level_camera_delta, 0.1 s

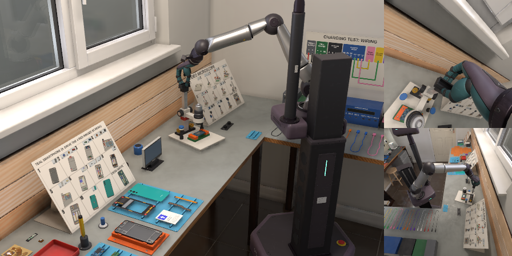R -48 762 2215, -1 100 3, -72 -2 69, 19, tips 15 28 124, 24 63 125, 7 62 126, -10 42 56, -22 41 51. Base. Camera 1053, 0 42 91, 100 1 0

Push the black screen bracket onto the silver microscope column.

R500501502501500500485t503528489i498487496m499485493r500500500l500500500 B500500500
